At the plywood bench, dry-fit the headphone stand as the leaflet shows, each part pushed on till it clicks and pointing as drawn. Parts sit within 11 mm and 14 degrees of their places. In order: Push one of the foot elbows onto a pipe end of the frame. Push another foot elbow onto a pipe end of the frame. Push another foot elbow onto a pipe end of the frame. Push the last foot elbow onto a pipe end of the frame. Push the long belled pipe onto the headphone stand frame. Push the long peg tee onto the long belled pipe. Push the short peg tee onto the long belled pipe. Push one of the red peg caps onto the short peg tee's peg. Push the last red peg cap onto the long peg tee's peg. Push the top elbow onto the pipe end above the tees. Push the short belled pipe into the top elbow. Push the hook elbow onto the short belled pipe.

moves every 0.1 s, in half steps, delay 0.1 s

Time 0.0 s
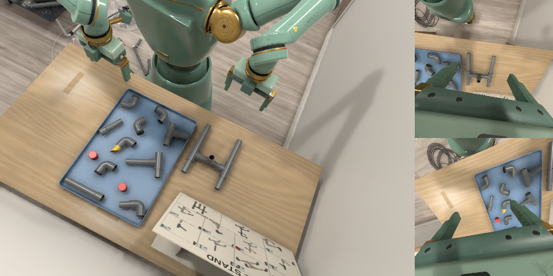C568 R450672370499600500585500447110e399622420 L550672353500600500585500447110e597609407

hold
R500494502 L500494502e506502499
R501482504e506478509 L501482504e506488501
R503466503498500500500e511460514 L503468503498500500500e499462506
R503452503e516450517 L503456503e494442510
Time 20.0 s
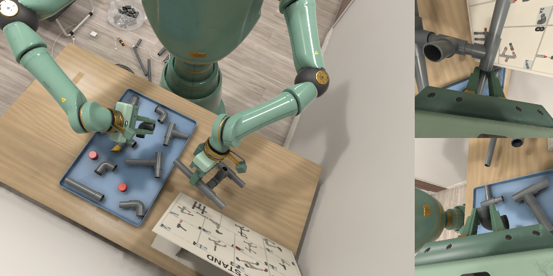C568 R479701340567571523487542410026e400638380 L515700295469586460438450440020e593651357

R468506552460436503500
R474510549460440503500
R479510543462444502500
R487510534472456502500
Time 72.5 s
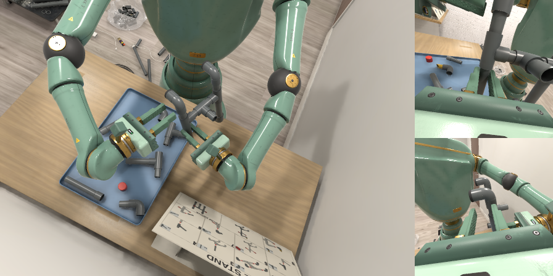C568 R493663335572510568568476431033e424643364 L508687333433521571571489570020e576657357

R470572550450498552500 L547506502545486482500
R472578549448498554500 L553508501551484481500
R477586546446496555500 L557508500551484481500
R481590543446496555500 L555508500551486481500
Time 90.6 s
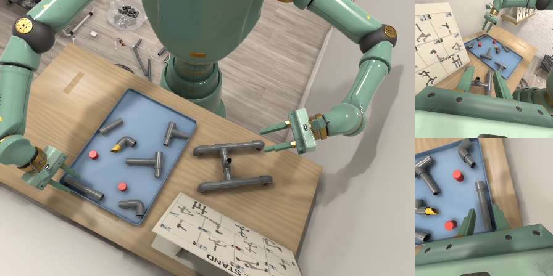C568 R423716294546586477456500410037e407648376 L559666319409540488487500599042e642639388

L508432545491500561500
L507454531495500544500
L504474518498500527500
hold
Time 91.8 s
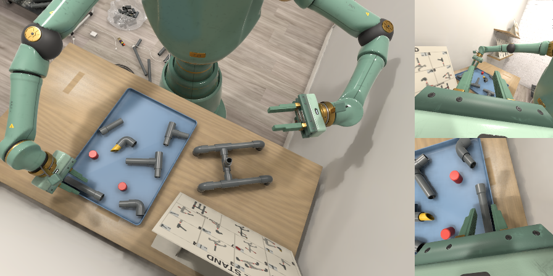C568 R428722293546586478456500410032e411652374 L561653328401500486486500599042e648645400

R509516496
R506506499
R503500503
R504500507
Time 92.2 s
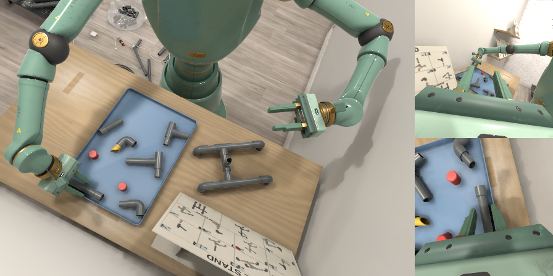C568 R430725292546586477456500410032e415654372 L561653328401500486486500599042e648645400

R502500508
R501500506
R501502504
R500508502
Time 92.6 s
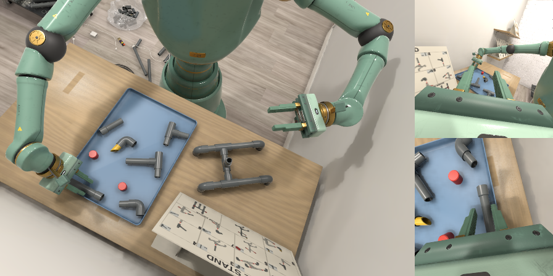C568 R430726293545586477456499410032e413654373 L561653328401500486486500599042e648645400

R500514502
R500516502
R500512500
R500508500
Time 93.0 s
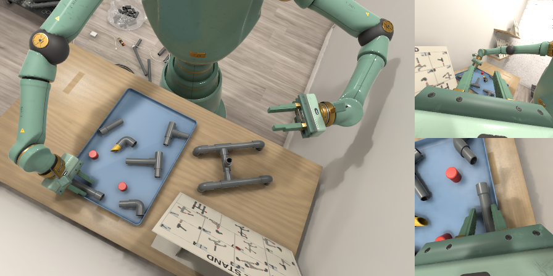C568 R430729293546586477456500410032e414655373 L561653328401500486486500599042e648645400

hold
hold
R498500500500500500468
hold
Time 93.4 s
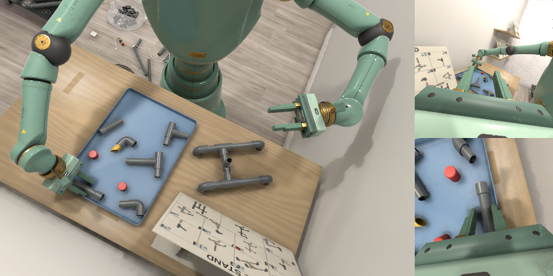C568 R430730293546586477456500410032e416656372 L561653328401500486486500599042e648645400

hold
R500498502
hold
hold
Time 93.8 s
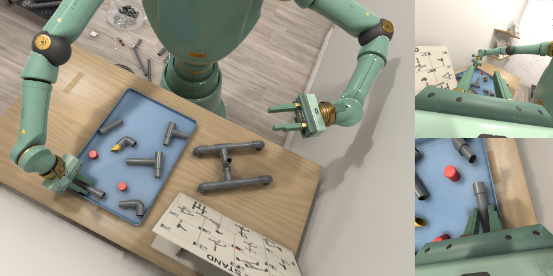C568 R430730293546586477456500410020e416656373 L561653328401500486486500599042e648645400

hold
R500486500
R500472500
R500448500
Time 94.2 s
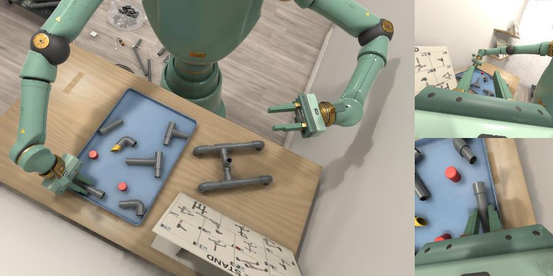C568 R430728293546586477456500410020e415656373 L561653328401500486486500599042e648645400

R503432503502500500500
R517436513510506500500e469454509
R535450521518516498500
R563464536532530497500
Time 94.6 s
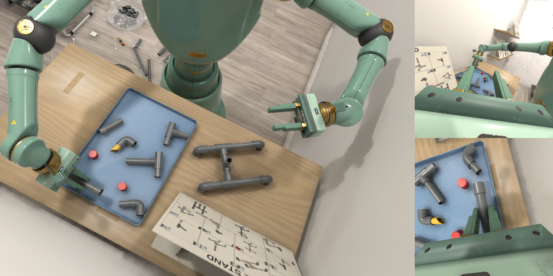C568 R433716295545587479453503412020e408648375 L561653328401500486486500599042e648645400

R586474549546540496500
R599478552553546497500 L500498502
R607478551556550496500
R611476548558552496500
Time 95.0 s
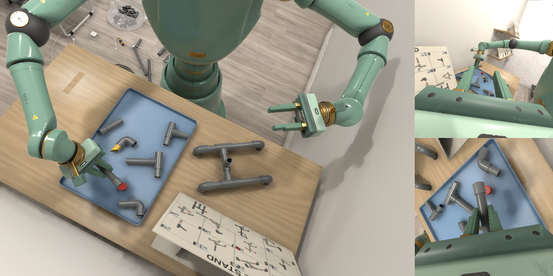C568 R454710305543590498426534442020e409641373 L561653328401500486486500599042e648645400

R610474544556550496500
R611472539554550496500
R612470535554550496500
R615468530556550496500
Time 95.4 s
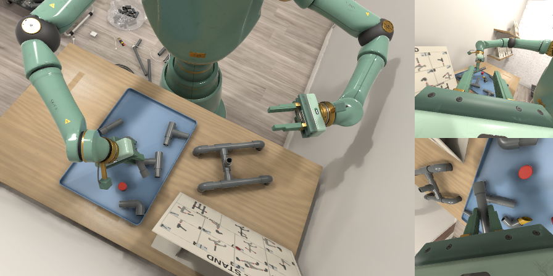C568 R475705313547587515414549484020e415640368 L561653328401500486486500599042e648645400

R614468525556550496500
R615468520554550496500
R616464516554550496500
R617462510554550496500
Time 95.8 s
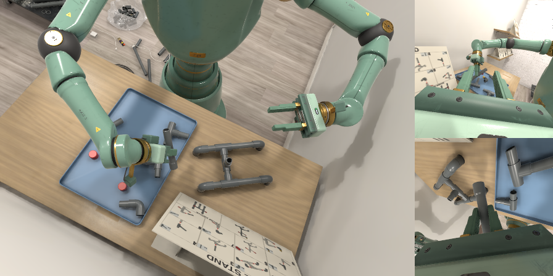C568 R500698317558576529420547536020e428641362 L561653328401500486486500599042e648645400

R618462505554552496500
R619462501554552496500
R618460495553552497500
R613464492551548497500
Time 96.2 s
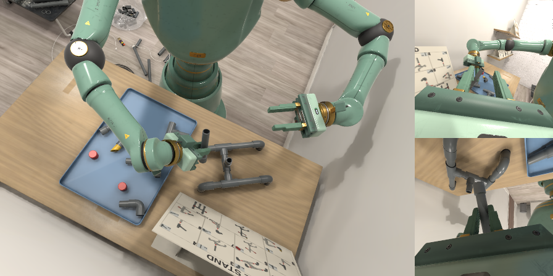C568 R528689318573560532446521582020e446645358 L561653328401500486486500599042e648645400

R602474490546544496500
R571496489532532497500
R541518491518520498500
R516526497508510498500
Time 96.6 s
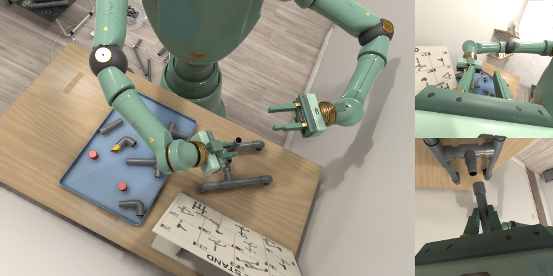C568 R544687316581551529466500594020e456647357 L561653328401500486486500599042e648645400

R504522499
R498512500
hold
hold
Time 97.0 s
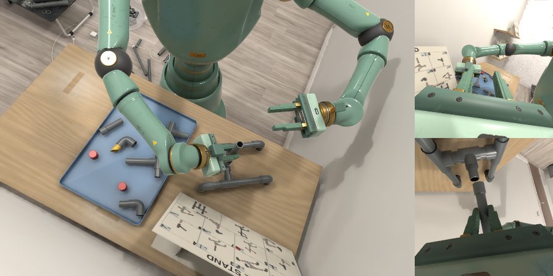C568 R545691316582550528469498595020e458650358 L561653328401500486486500599042e648645400

hold
R499500494498500500500
R498504490497500503500
R499506494
R500508500
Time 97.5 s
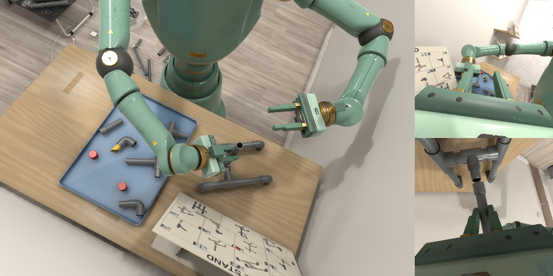C568 R545691315581551527469499595020e459650358 L561653328401500486486500599042e648645400

R500510502
R500512500
R500510500
R500508500
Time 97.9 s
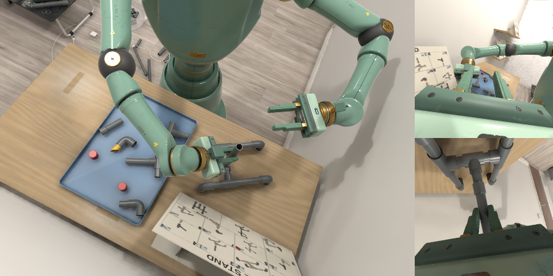C568 R545694314581552527469499595020e461651359 L561653328401500486486500599042e648645400

R498506500
hold
hold
R500506500
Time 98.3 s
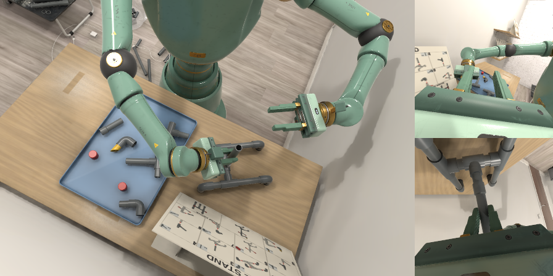C568 R545695314581552527469499595020e461652359 L561653328401500486486500599042e648645400

R498514500
R498516500
R500512500498500500500
R502514502498500502500
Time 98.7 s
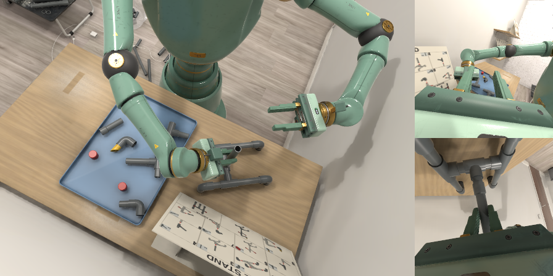C568 R545698314581552527469499595020e463653359 L561653328401500486486500599042e648645400

R504518501499500504500
R505522503
R505524503499500504500
R504524501
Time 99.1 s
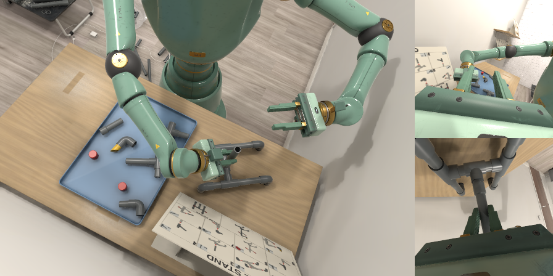C568 R545699314581552527469500595020e464653360 L561653328401500486486500599042e648645400

R504522501
R502512502499500504500
R498500500500500502500
R498494500
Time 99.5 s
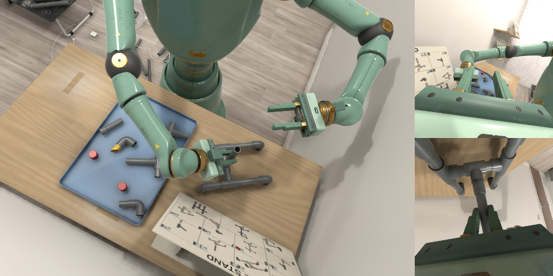C568 R545699314581552527469499595020e464653359 L561653328401500486486500599042e648645400

R498488500
hold
hold
R500496502500500498500
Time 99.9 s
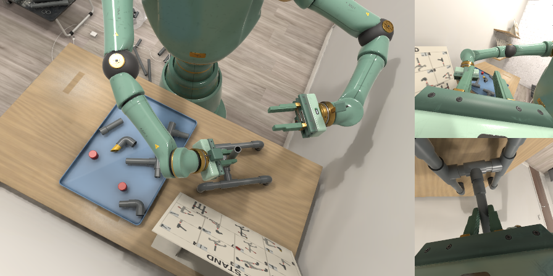C568 R545697314581553527469499595020e462652359 L561653328401500486486500599042e648645400

hold
hold
hold
hold
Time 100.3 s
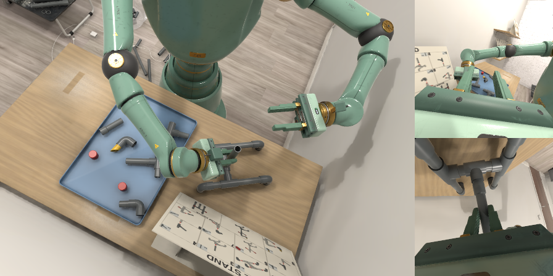C568 R545697314581552527469499595020e462652359 L561653328401500486486500599042e648645400

R500504500
R498508500500500500527
R498506500
hold
hold
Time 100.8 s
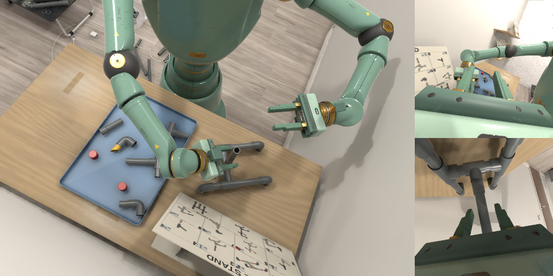C568 R545698314581552527469499595047e463653359 L561653328401500486486500599042e648645400

R498498500
R489494498
R480486494
R465476489
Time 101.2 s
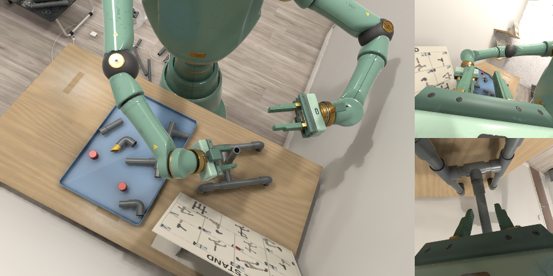C568 R543697313581552527469499595047e461652359 L561653328401500486486500599042e648645400

R454470487498500500504
R456482493495496503500
R464502506491488506500
R468534523481474514500
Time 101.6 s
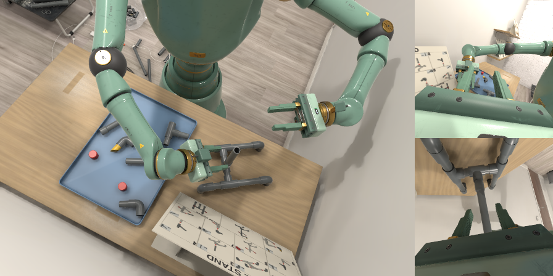C568 R534694312579555527466502594051e454649358 L561653328401500486486500599042e648645400

R467558538470460521500
R456568542463450526500
R445564540459446529500
R433556533457446530500
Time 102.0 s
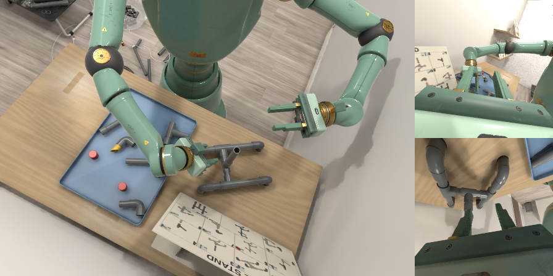C568 R525707320556576534435515575051e452647358 L561653328401500486486500599042e648645400

R424546527457446530500e464460495
R412534519457446530500
R404524511458446532500
R395514504458446532500
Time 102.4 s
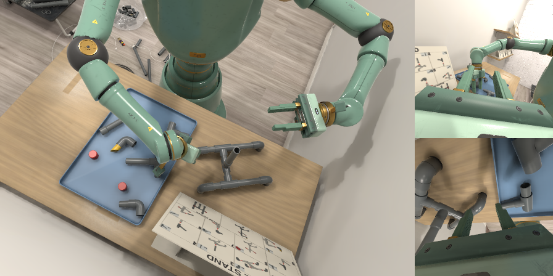C568 R509715324529592525411517543051e445641357 L561653328401500486486500599042e648645400

R393504497459446529500
R407496494466456524500
R429492493475468518500
R458492495486482511500
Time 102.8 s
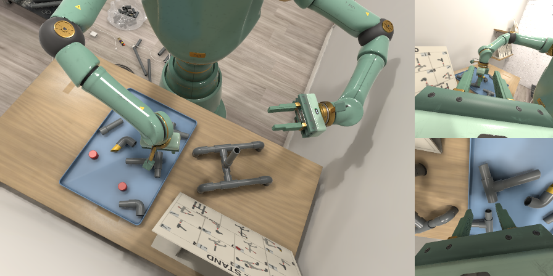C568 R487716323504600503400504503051e432628359 L561653328401500486486500599042e648645400

R485496497
R498498498
hold
hold
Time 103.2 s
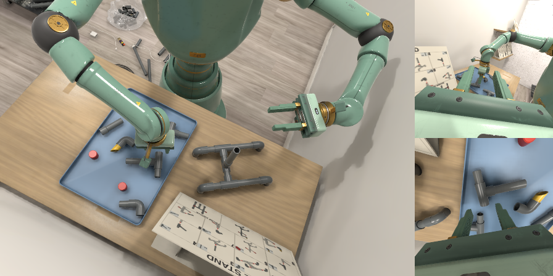C568 R485715323502600501400502500051e432627360 L561653328401500486486500599042e648645400

R500508502
R500522502
R501540504502500500500
R499554504
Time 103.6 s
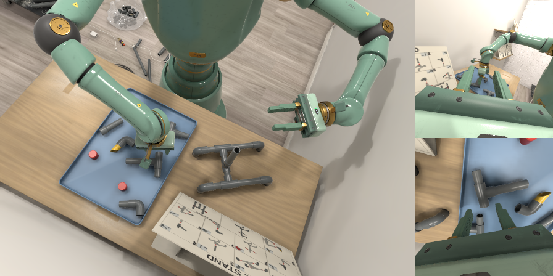C568 R485718323502600501400502500051e432629359 L561653328401500486486500599042e648645400

R498554502
R500548502
R500532502
R500518502
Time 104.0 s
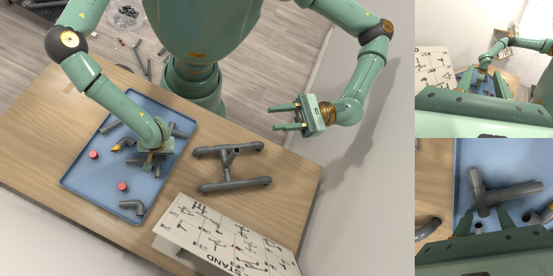C568 R485730323502600502400502500051e434636359 L561653328401500486486500599042e648645400

hold
hold
hold
R500500500500500500460
R500500500500500500460
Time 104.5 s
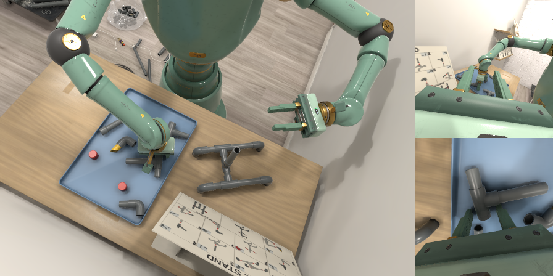C568 R485731323502600502400502500051e435638359 L561653328401500486486500599042e648645400

R500500502500500500460
R500500502500500500490
R500500500500500500490
R500500500500500500490
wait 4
R498488502
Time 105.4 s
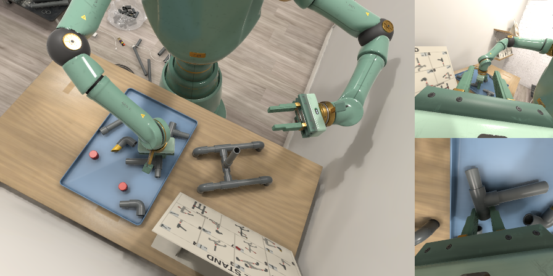C568 R485731323502600502400502500026e435638359 L561653328401500486486500599042e648645400

R500472502
R500448500
R500430498500498500500
R504422489494494493500
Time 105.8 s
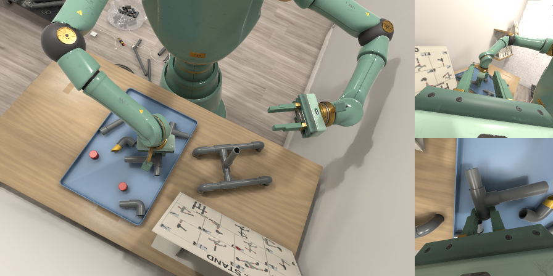C568 R485723323502600501400502500026e433634359 L561653328401500486486500599042e648645400

R509422477489486486500
R518422461478474474500
R528418449467464462500
R538416447462458455500
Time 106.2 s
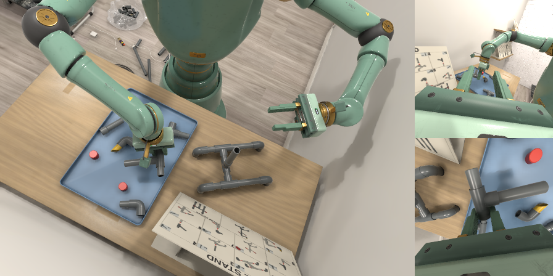C568 R489704315520597488404518481026e424626363 L561653328401500486486500599042e648645400

R545418451461456453500
R555422460459456454500
R560424467459456452500
R567430477459456452500
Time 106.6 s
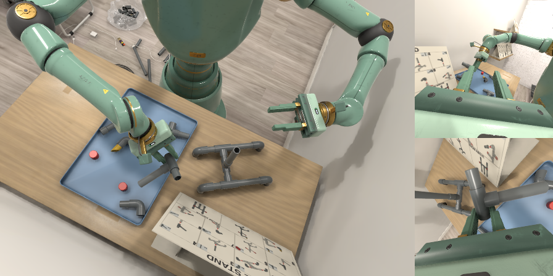C568 R499690307552582476422534448026e417629366 L561653328401500486486500599042e648645400

R572436484459456454500
R580442493459456454500
R584448502461456451500
R591454513458456450500
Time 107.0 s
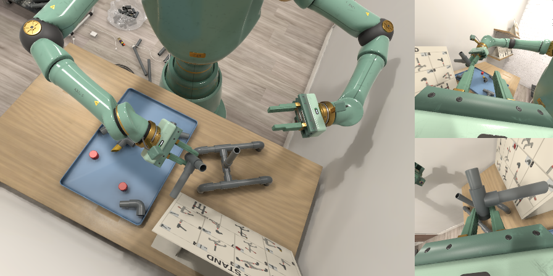C568 R517675305586548481462534414026e419646367 L561653328401500486486500599042e648645400

R596460520459458452500
R602466529461458453500
R604476535464458455500
R585496535470466464500
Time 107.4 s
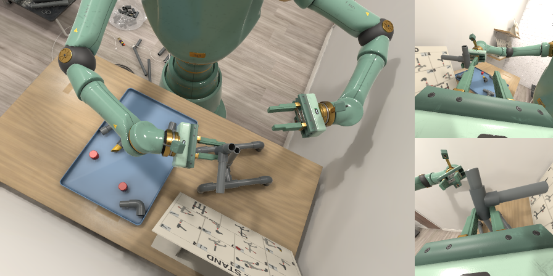C568 R538668310599514503501512401026e438663365 L561653328401500486486500599042e648645400

R561514528478476474500
R532526518489488486500
R512528508497496495500
R503520503
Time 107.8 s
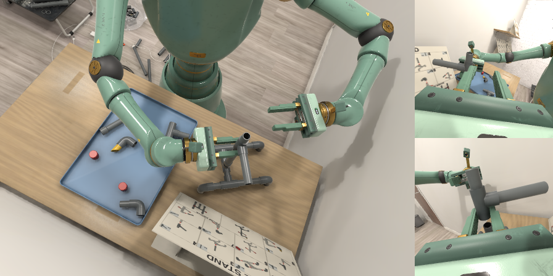C568 R546672314599502513513502401026e450668366 L561653328401500486486500599042e648645400

R500508500
R500502502498500500500
hold
hold
